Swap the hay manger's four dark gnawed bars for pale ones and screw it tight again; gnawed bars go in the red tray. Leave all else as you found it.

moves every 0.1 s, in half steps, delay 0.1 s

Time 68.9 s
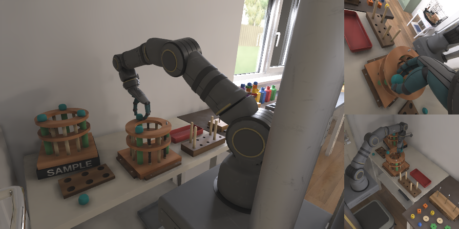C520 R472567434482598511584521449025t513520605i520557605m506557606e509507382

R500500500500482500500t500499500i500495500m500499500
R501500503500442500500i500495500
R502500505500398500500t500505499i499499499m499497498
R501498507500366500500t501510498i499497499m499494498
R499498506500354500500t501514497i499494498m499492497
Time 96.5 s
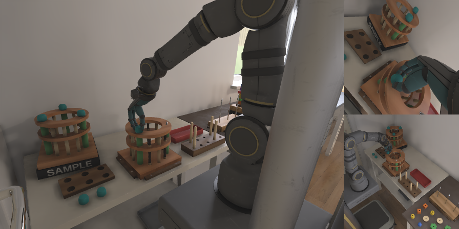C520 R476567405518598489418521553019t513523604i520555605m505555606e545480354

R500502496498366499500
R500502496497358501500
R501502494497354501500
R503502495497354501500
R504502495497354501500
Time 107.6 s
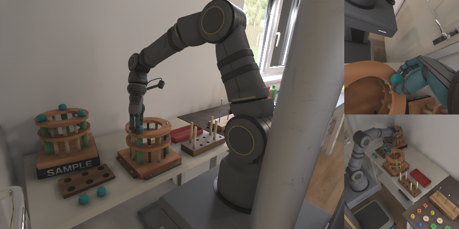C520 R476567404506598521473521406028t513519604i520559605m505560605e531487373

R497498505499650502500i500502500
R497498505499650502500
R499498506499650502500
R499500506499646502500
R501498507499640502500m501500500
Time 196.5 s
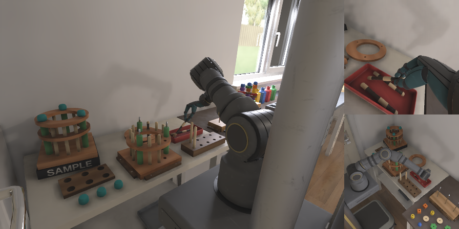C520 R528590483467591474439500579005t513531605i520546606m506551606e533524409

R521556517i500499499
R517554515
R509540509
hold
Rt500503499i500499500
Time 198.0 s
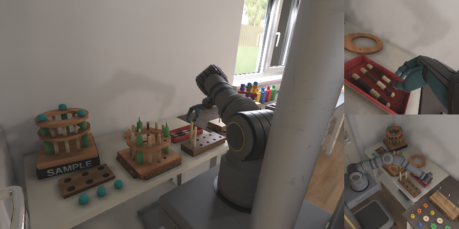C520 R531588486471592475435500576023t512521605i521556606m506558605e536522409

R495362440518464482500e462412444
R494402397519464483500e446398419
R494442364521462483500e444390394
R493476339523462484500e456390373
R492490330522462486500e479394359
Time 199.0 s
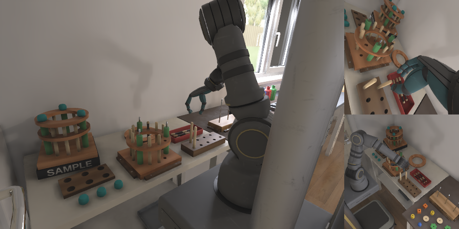C520 R530564439499600499407499537030t513518604i520560605m506561605e531485366

hold
R499504493
hold
hold
R499504502t500501500i500499500
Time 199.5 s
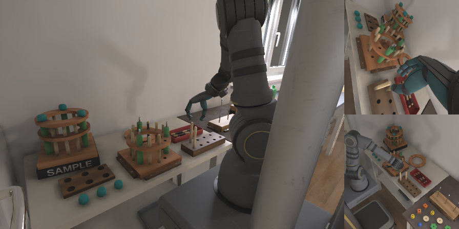C520 R529567431500600500405500532030t512518604i520560605m506561605e536482361

R502524501t500506500i500495500m500495500
R502544501
R502558501i500494500m500495500
R502556501t500501500i500499500m500499500
R500544500t500504499i499497499m500498499
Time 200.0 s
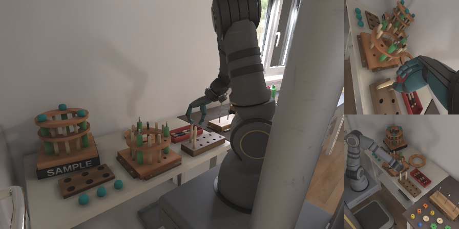C520 R530573431500600500405500532020t513523604i520555605m506556605e534483364

R500530500t500501500i500499500m500498500
Rt500502500i500498500m500499500
Rt500503500i500497500m500498500
Rt500501500i500499500m500499500
hold
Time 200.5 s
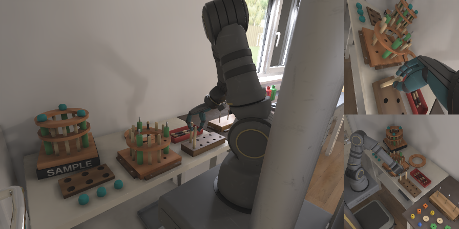C520 R530579431500600500405500532014t513526604i520552605m506553605e531485369

Rt500499500i500501500
Ri500501500
Rt499501500i499499500m499498500
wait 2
Rt500501501i499499500m499498500
Ri499499500m499498500
Rt500502500i499499500m499498499
Rt501503500i500498500m499497499
Rt501504500i500498500
Rt501503500
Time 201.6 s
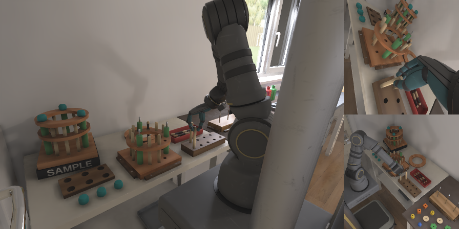C520 R530579431500600500405500532007t513529605i518550605m503548604e531485368

Rt501505499i500497499m500498499
Rt500505499i499497499m501498500
Rt500505499
Rt499505499
Rm500497499
R499496502i500497499
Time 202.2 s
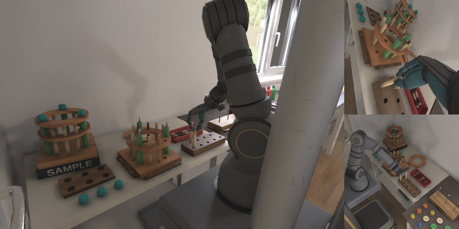C520 R530579431500600500405500532006t512530605i518549605m504548605e531485368

R499474502t500506499
R499446502e530482465
R502412501e552472443
R502392501e534478439
R502374501e493492446
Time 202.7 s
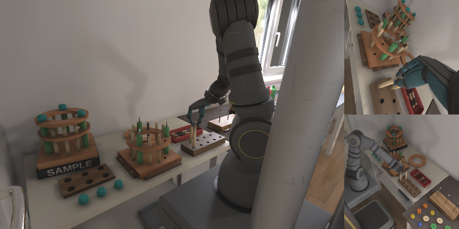C520 R530569432500600501405500532005t512531606i518549605m503548605e537482360

R500362500497500501500e453506455
R486354493e436516458
R468358483497500501500
R437390465496500500500
R403432447
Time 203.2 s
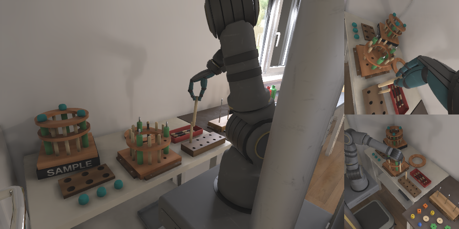C520 R528543431500600500405500532005t512531606i518549605m503548605e528483353

R378472435495500502500
R370498429
R388534438496500503500
R418574454496500503500
R450594474
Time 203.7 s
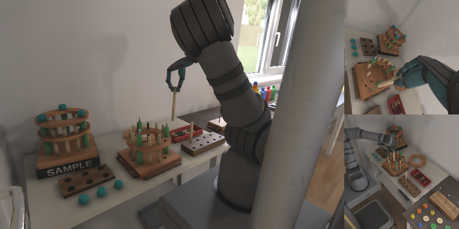C520 R503538417499600497405500532005t512531606i518549605m503548605e512494336

R478590490497500501500
R495564497
hold
R502512501
hold
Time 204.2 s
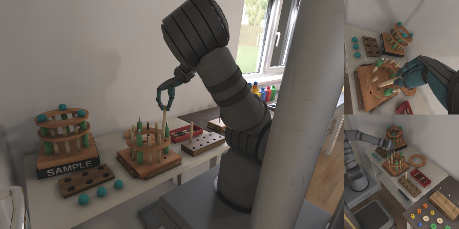C520 R499552414499600496405500532005t512531606i518549605m503548605e512494335

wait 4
R500498504
hold
hold
R501500503
hold
hold
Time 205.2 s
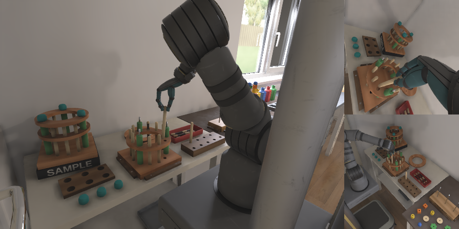C520 R499552414499600496405500532005t512531606i518549605m503548605e512494335

R499502502503500495500
R499504502503500488500
R500508500503500488500
R500508500
hold
hold
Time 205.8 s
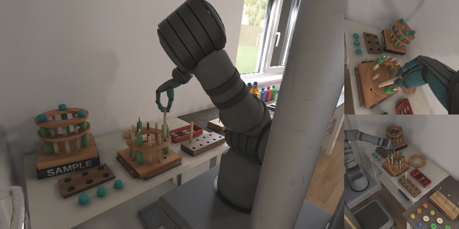C520 R499553414504600497405505532005t512531606i518549605m503548605e510496334

hold
R501502503
hold
R503506504
R503508504
R501510503
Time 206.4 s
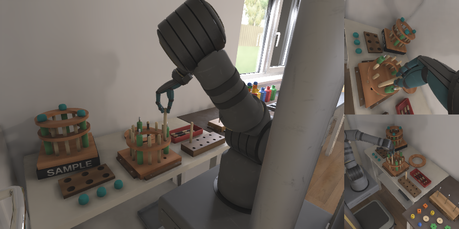C520 R499554414505600497405505532005t512531606i518549605m503548605e510496334

R501510503
R502512501
R502512501
R502510501
R499506502
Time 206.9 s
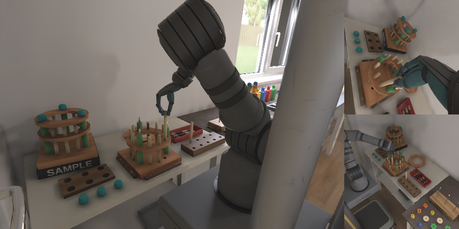C520 R499557414505600497405505532005t512531606i518549605m503548605e510496334

hold
hold
hold
R501522503
R499544502501500498500
R500564500
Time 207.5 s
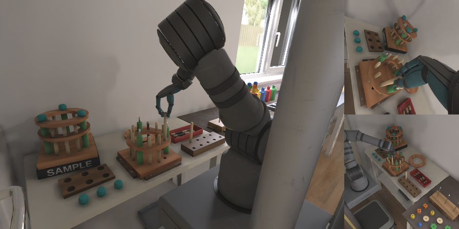C520 R499559415504600497405505532005t512531606i518549605m503548605e510496335

R500570500
R500564500
R499550502
R499530502
hold
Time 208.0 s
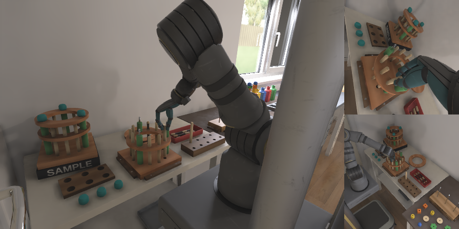C520 R499572414505600498405506532005t512531606i518549605m503548605e510495338

R502504501
hold
hold
hold
R499500502
R501504503
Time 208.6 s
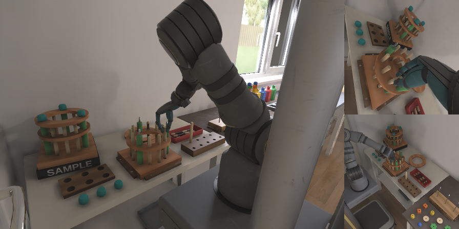C520 R499573414505600498406506532005t512531606i518549605m503548605e510495339

R501508503
R501510503
R502512501e493504506
R502512501
R500514500
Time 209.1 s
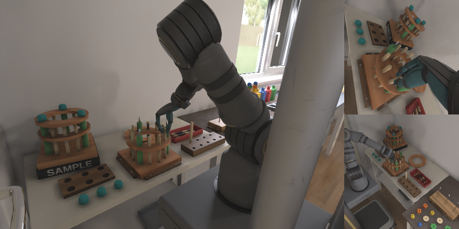C520 R499575414505600498405506532005t512531606i518549605m503548605e509495340

R499514502
R501512503
hold
hold
hold
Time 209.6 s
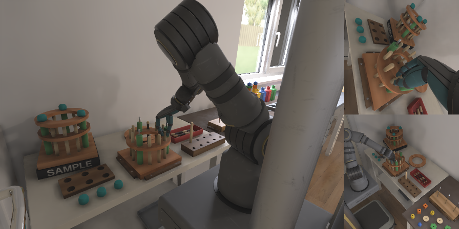C520 R499577414505600498406506532006t512530606i518549605m503548604e508495341

Rt500503499i500499499m500499499
Rt501500500i500500501m500499500
R499500502500502500500t500499500i500501500m500501500
Rt500498500i500502500m500502500
R500498500t500498500i500502499m500503500
R501490503500502500500t500497500i500503500m500504500
R497464505500508500500t500491499i500509500m500509500
R488436516500516500500t500489499i501511501m501512501
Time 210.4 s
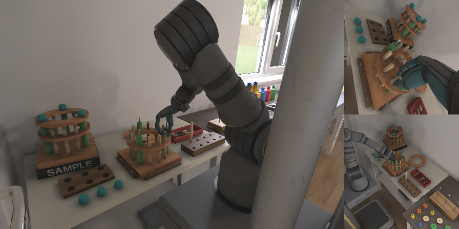C520 R499575415505600498406506534014t513526606i518554605m503552605e509496340

R469420543501544503500t500491499i501508500m501509501
R445422574503570504500t500495499i501503500m502504500
R424446599506590507500i501500500e443562489
R413474607506594507500m501500500
R425504593506576505500
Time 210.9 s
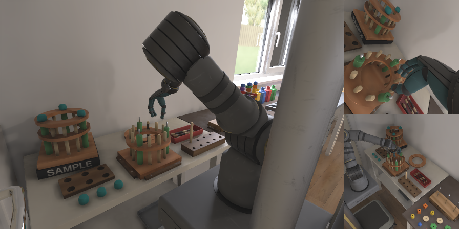C520 R487562429502600498432503574031t512518604i520561606m505561605e501504336

R444522571505554504500
R469524541504530502500
hold
R497506507502504501500
hold
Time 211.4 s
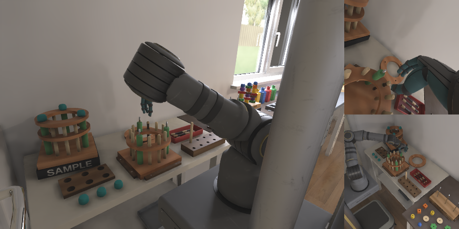C520 R480565438501600499452501588031t512518604i520561606m505561605e495511339

hold
hold
R503522499t500505500i500494500m500495500
R502546496
R502560496i500494500m500495500e490516502
R501556498t500504500i500494500m500495500e489516504
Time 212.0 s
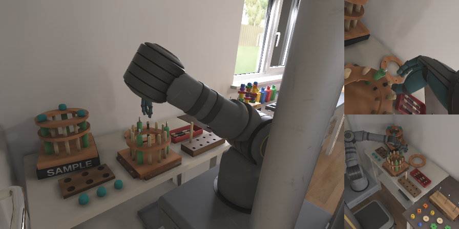C520 R480570438500600500452500588023t513521604i520556606m505557605e495512339

R502542501t500504500i500494500m500495500e491514505
R501528503i500494500m500495500
R501514503t500504500i500493499m500495500
Rt500504500i500493500m500495500
R502502501t500504500i500494500m500495500
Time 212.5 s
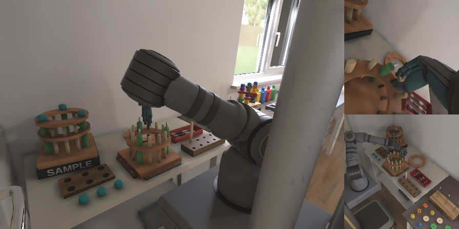C520 R480577438500600500452500588010t513526604i520548605m505550605e493514340

Rt500504500i500495500m500495500
Rt500501500i500497499m500499500
Rt501505498i499496498m500498498
Rt501506498
Rt501508498m500496498
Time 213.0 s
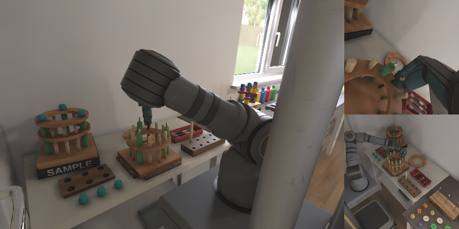C520 R480577438500600500452500588004t513527604i520541605m505547605e493514340

Rt500506499
Rt500506499
R501486503i501501500
R502462501
R502430501
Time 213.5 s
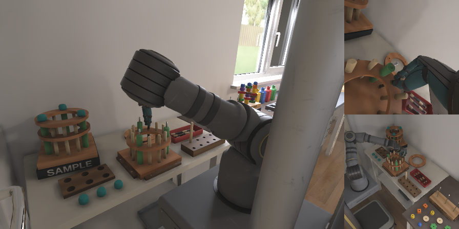C520 R480575438500600500452500588003t513528605i520540605m506547605e494514340

R500398500e514478489
R501374503e515478492
R501360503499500502500e516476499
R509360509497498505500e522466515
R524364520495496511500t500507498m499495498e528452535
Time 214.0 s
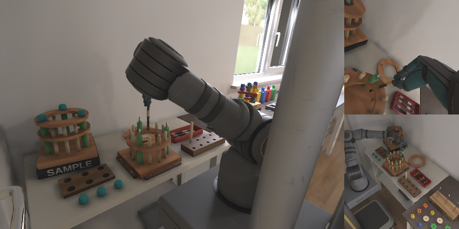C520 R479553438500600500452500588003t513528605i520540605m506547605e496510338

R549388541491494514500e537442562
R577426566490492517500t500508498e545440588
R599462585489492519500t500507498e552446609
R609486596489492519500t500506499m500496499e560456621
R615494599489492519500e563470628
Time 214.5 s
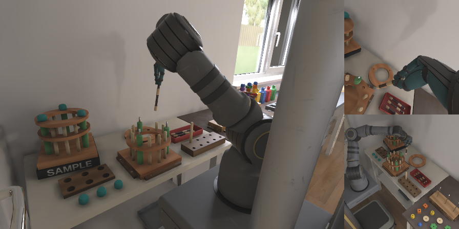C520 R495535451488599492448500585002t513529605i520540605m505548606e507497357

R615498599489492519500e567488634
R614508596489494519500t500506498m500495498e566508636
R610524595489494519500e567528634
R592558577489494519500e558540616
R562596552489494519500e539544590
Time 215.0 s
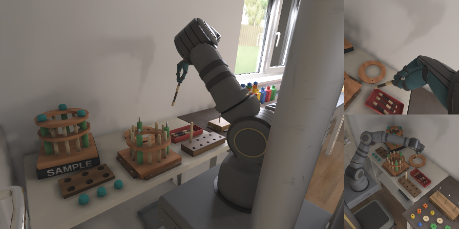C520 R515537469477596483443501582002t513529605i520540605m505548606e518497380

R532624526490494517500e521544563
R513634510490494515500m500494497e507546550
R505624503492496512500t499506498
R504602502
R503570499
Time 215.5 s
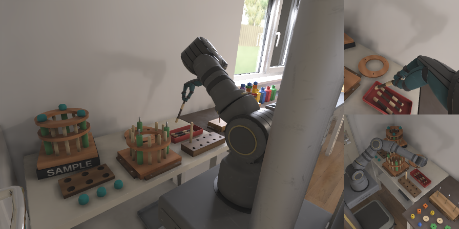C520 R521563473466591474439500579002t513529605i520539605m506548606e523508396

R503538499t500507498
hold
hold
hold
hold
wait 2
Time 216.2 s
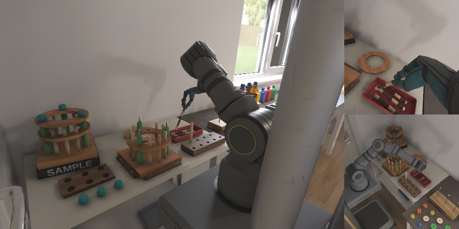C520 R521568473466591475439500579002t513529604i520539605m506548606e523509397

R498498499
hold
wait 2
R503530499
R504560497
R504572497e492530516
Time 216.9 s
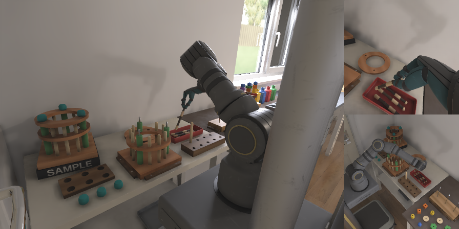C520 R521569473466591475439500579002t513529604i520540605m506548606e523509397

R503562499
R515548510
R527540522
R539536530
R539538530
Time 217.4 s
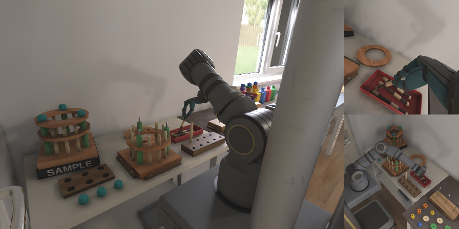C520 R524583475466591474439500579002t513529604i520540605m506548606e524517403

R537542529
R534546527500500500500
R529550523
R526552519
R522556515
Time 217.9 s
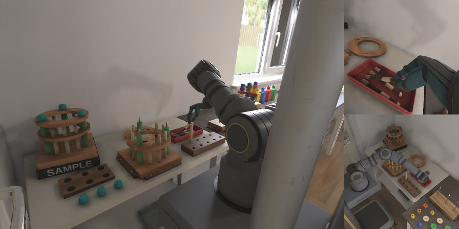C520 R531592480466590474439500579002t513529604i520539605m506548606e531525409

R518556513t500505498e516544517
R509540509t500502500i499500500m500499500
R505520504
hold
Rt501503499i500499499m500499500
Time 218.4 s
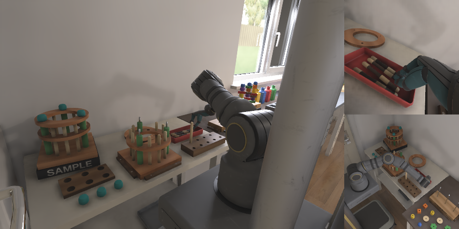C520 R534601483466591474439500579000t512533604i519541605m505543604e534531411

Rt501504499
R500488500t501503499
R500458500t501497500i501506501m500505501
R500420500504498495500t500490500i502515502m500514501
R498378499510496487500t500486501i501520501m500517501
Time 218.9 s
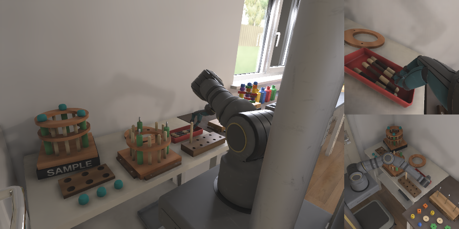C520 R534599482466591474439500579000t512532604i519539605m505543604e533530411

R495356491516494481500i501518500m500514500e463420456
R490350469518492475500i499511499e449410436
R485366438521492475500e435404414
R478406397521490475500e424400384
R472446363521490475500i500501500e424404357
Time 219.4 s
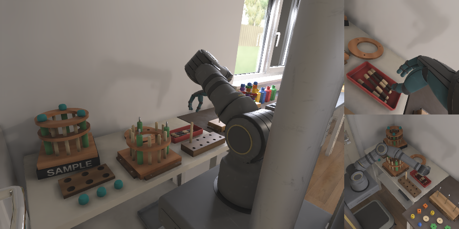C520 R533569477482597485436499576029t512519605i520560605m506561605e522508395

R470476344521490475500e433414338
R471494347517492477500e450434336
R479512372513494482500e466460366
R486522409508494488500
R493520450
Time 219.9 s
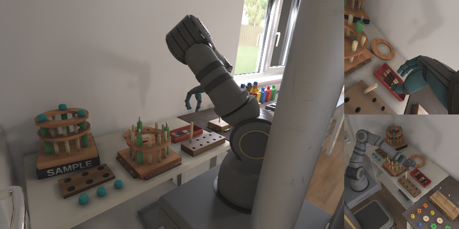C520 R528565450497600498432499573030t512518605i520561605m506561605e512496369

hold
hold
hold
hold
hold
hold
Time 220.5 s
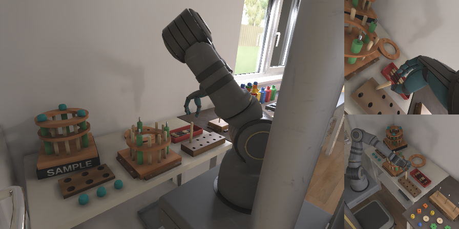C520 R527567444500600500430500572030t512518605i520561605m506561605e511495363

R499500502
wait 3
R502524501501502498500t500506500i500496500m500496500
R502546501t500507500i500495500m500495500
R502560501i500494500
R502556501i500495500m500495500
R500542500t501504499i500498500m500499500
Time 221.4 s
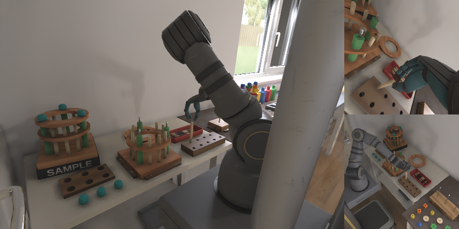C520 R527574444500600500431500572019t512524605i520555606m506556605e511496366

R500528500t501506498i500497499m500498499
Rt500500499i500499500m500499500
Rt500498500
R502502501
hold
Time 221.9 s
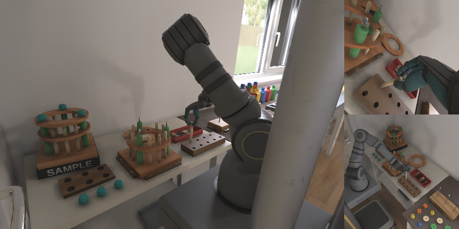C520 R527579444500600500431500572014t513527604i520553605m506554605e510497368

hold
hold
Rt500501500i499499500m499498500
Rt499501501
hold
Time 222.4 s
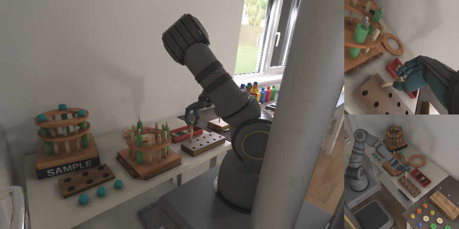C520 R527579444500600500431500572014t513526604i520553606m505553605e510497368

Ri499498500m499498500
Rt500503500m499498500
Rt501503500m499498500
Rt501504499i500497499m499497499
Rt501504499i500497499m500497499
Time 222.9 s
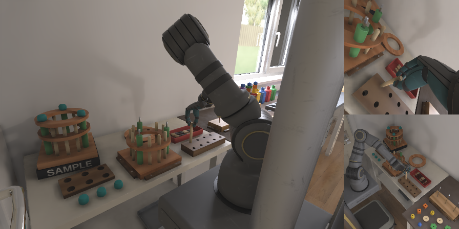C520 R527579444500600500431500572009t512528605i518550606m504550605e510497368

Rm500497499
Rt500503500i499498500m500497499
hold
Rt499502500m500497499
Rt499504499
